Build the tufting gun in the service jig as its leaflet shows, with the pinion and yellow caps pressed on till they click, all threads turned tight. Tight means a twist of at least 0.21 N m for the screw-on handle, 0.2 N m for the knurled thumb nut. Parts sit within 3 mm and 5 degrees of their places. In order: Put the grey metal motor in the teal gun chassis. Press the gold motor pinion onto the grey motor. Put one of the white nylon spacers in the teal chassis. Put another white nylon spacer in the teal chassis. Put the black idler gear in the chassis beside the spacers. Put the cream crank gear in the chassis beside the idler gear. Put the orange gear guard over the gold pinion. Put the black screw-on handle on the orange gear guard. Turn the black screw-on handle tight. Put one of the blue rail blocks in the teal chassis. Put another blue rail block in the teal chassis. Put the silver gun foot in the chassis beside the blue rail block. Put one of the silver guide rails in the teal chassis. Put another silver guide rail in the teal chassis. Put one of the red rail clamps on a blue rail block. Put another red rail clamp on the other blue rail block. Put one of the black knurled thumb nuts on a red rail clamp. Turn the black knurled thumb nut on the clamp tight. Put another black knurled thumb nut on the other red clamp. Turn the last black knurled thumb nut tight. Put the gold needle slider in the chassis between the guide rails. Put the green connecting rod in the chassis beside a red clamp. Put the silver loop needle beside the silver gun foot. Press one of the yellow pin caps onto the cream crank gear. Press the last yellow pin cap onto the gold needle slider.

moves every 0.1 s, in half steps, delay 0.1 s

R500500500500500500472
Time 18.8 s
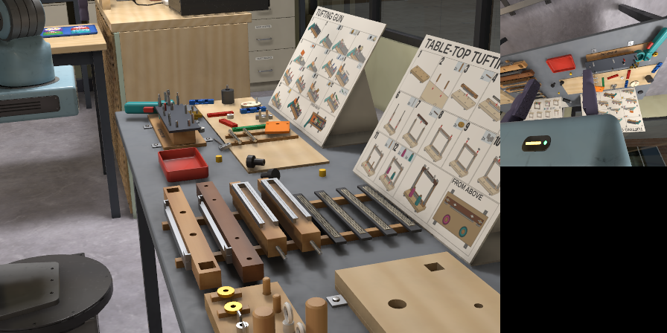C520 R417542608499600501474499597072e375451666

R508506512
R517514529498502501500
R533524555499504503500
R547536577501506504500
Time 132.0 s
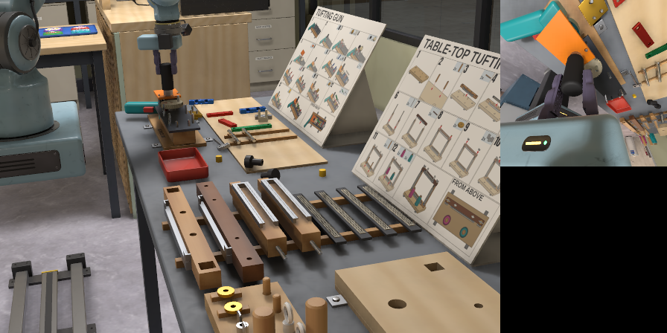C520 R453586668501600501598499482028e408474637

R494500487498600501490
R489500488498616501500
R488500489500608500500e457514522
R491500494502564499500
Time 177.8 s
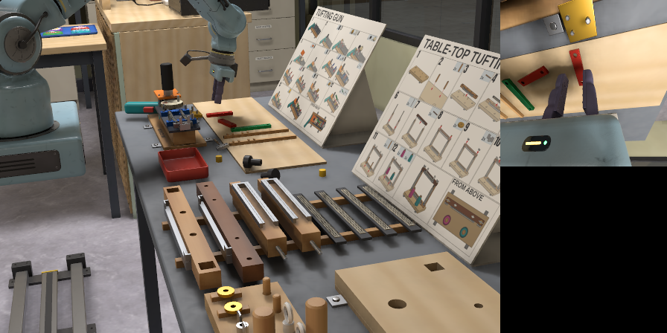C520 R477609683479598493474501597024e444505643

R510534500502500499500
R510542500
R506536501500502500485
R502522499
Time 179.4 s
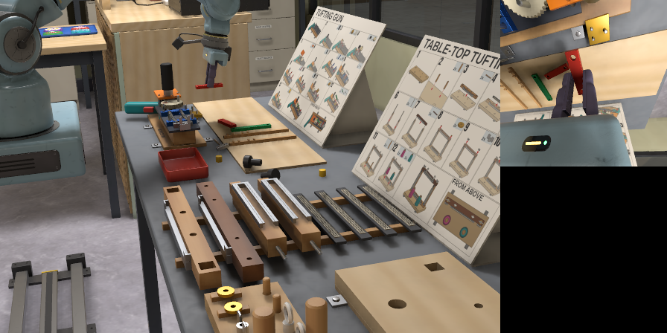C520 R473595673480598494474500597015e439490635

R437500407
R440500412
R452506433
R468514456e493488493
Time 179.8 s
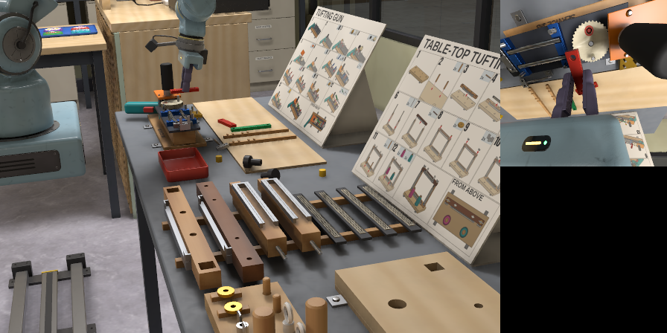C520 R459594653480598494474500597015e434477626

R485516479
R495514493
R499510498
hold
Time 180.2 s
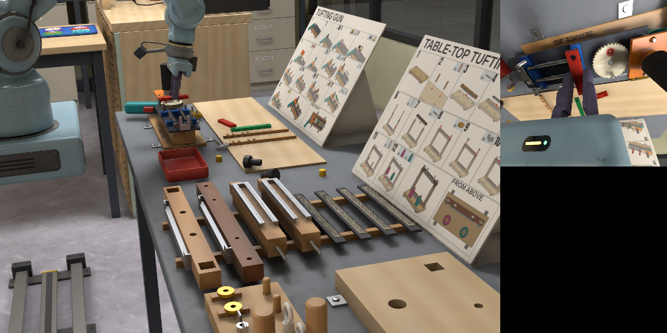C520 R455597647480598494474501597015e433476625

hold
hold
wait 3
R501502502500498500500
R503504501
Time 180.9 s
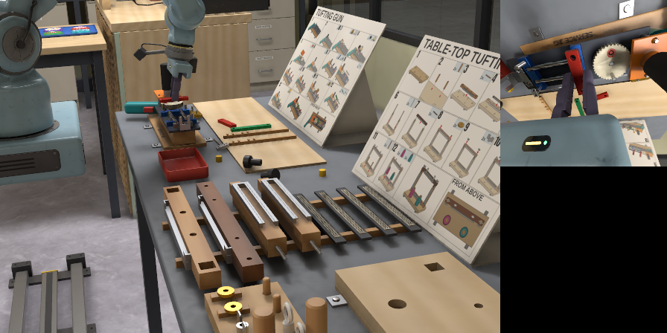C520 R455597647480598494474501597015e434476625

R502508499500498500500
R502510499
R500510500
R500510500
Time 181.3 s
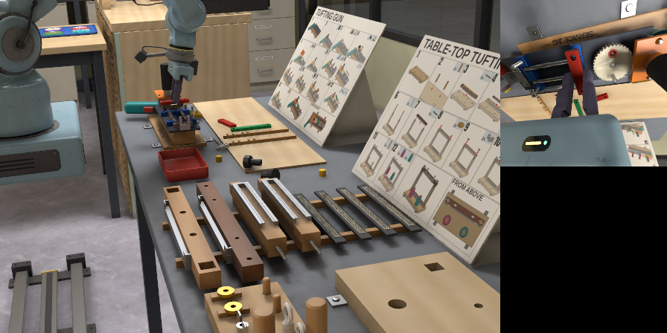C520 R455599647480598494473501596015e435477626

R500512500
R500512500
R500512500
R500512500
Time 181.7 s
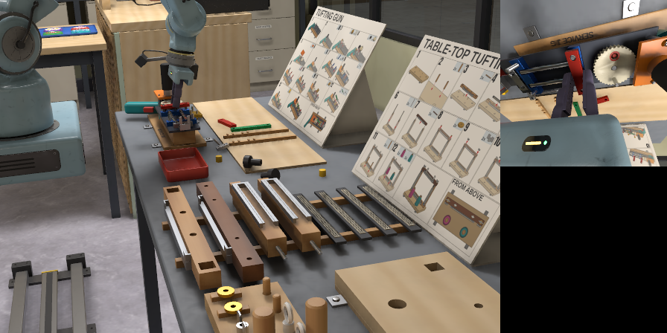C520 R455602647480598494473501596015e436479627

R500512500
R500508500
R500504500
hold
hold
R500500500
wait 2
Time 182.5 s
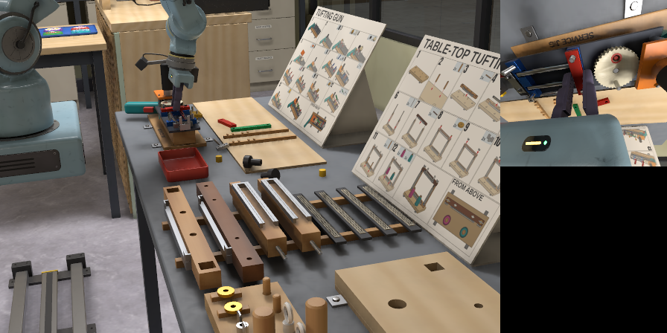C520 R455603647480598494473501596015e437480628

hold
R500500500500500500510
R500500500500500500505
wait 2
R500494500
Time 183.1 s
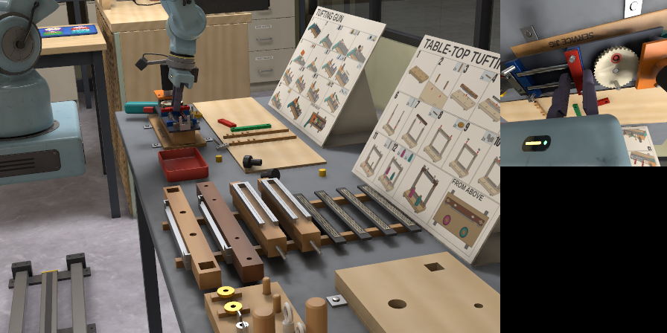C520 R455603647480598494473501596020e437480628

R501478502
R505466504500506500504
R520466511500524500500
R537476516500544500500
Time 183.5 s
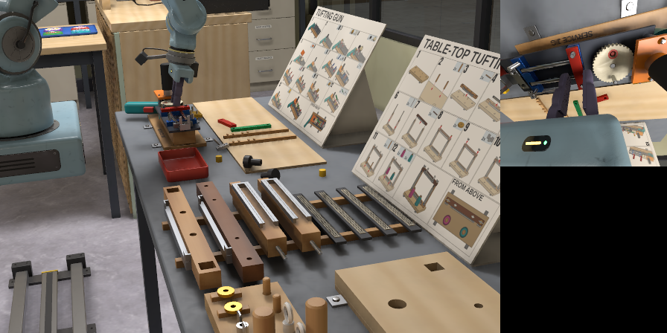C520 R455599647480598494475501597020e435478626

R553488522500560500500
R560498524500570500500
R564500527501574502500
R564500527502574499500
